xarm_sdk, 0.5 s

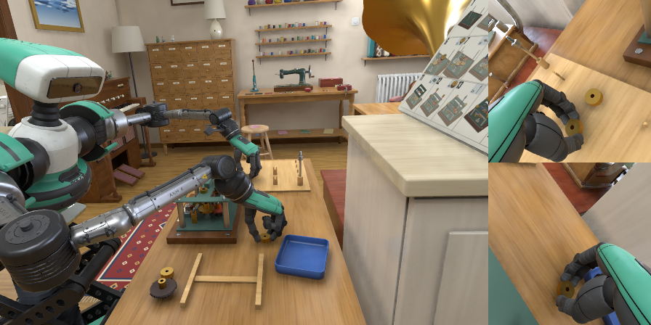R 670 -121 17, 0 0 -100, 91 41 0, 18, tips 15 29 124, 23 62 125, 6 62 125, -10 40 61, -21 40 55. L 608 251 25, -1 0 -100, -90 44 1, 18, tips 16 -28 124, 23 -60 125, 6 -61 126, -10 -40 60, -21 -40 54. Base. Camera 690 -790 435, -8 94 -33, 100 7 -6
right.set_servo_cartesian([670.2, -121.0, 16.5, -179.7, 0.1, 114.2])
right.set_gripper_position(162)
right.move_thumb(15.4, 28.8, 124.3)
right.move_index(23.3, 61.7, 124.8)
right.move_middle(5.8, 62.5, 125.0)
right.move_ring(-9.6, 40.0, 60.8)
right.move_little(-21.1, 40.4, 54.6)
left.set_servo_cartesian([607.5, 251.1, 24.5, 179.7, -0.3, -116.0])
left.set_gripper_position(160)
left.move_thumb(15.6, -27.6, 124.3)
left.move_index(23.5, -60.4, 125.4)
left.move_middle(6.3, -60.9, 125.6)
left.move_ring(-10.0, -39.9, 59.7)
left.move_little(-21.3, -39.7, 54.1)
base.move(0.0, 0.0, 0.0)

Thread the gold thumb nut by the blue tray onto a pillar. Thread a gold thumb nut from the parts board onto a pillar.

right.set_servo_cartesian([661.6, -118.4, 55.4, -179.6, 0.1, 116.9])
right.set_gripper_position(29)
right.move_thumb(16.3, 40.6, 121.4)
right.move_index(22.5, 57.0, 123.4)
right.move_middle(5.6, 56.5, 122.6)
right.move_ring(-10.1, 41.4, 56.7)
right.move_little(-21.3, 41.7, 51.4)
left.set_servo_cartesian([606.8, 245.0, 58.6, 179.6, -0.3, -117.0])
left.set_gripper_position(27)
left.move_thumb(15.7, -41.6, 120.3)
left.move_index(22.5, -54.8, 123.5)
left.move_middle(6.3, -53.0, 122.6)
left.move_ring(-10.0, -41.0, 57.0)
left.move_little(-21.3, -40.7, 52.0)
base.move(0.0, -0.1, 0.0)
